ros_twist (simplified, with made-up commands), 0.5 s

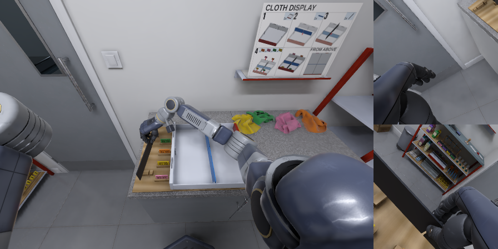R 568 -63 115, 4 11 -99, 26 96 11, 0, tips 17 39 123, 20 54 125, 5 50 125, -12 46 121, -28 49 109. L 357 383 263, -1 0 -100, -94 34 0, 96, tips 15 12 123, 21 -106 124, 4 -106 125, -13 -107 122, -28 -104 102. Base. Head -26 44. Camera 108 -36 645, 64 -32 -70, -44 -90 0

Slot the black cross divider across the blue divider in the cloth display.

right_twist: {linear: {x: 0.000, y: 0.000, z: 0.050}, angular: {x: 0.00, y: 0.00, z: 0.00}}
right_gripper: {position: 0.000}
right_thumb: {thumb_x: 0.000, thumb_y: 0.000, thumb_z: 0.000}
right_index: {index_x: 0.000, index_y: 0.000, index_z: 0.000}
right_middle: {middle_x: 0.000, middle_y: 0.000, middle_z: 0.000}
right_ring: {ring_x: 0.000, ring_y: 0.000, ring_z: 0.000}
right_little: {little_x: 0.000, little_y: 0.000, little_z: 0.000}
left_twist: {linear: {x: 0.000, y: 0.000, z: 0.000}, angular: {x: 0.00, y: 0.00, z: 0.00}}
left_gripper: {position: 0.096}
left_thumb: {thumb_x: 0.000, thumb_y: 0.000, thumb_z: 0.000}
left_index: {index_x: 0.000, index_y: 0.000, index_z: 0.000}
left_middle: {middle_x: 0.000, middle_y: 0.000, middle_z: 0.000}
left_ring: {ring_x: 0.000, ring_y: 0.000, ring_z: 0.000}
left_little: {little_x: 0.000, little_y: 0.000, little_z: 0.000}
cmd_vel: {linear: {x: 0.000, y: 0.000}, angular: {z: 0.000}}
head: {pan: 0.00, tilt: 0.00}
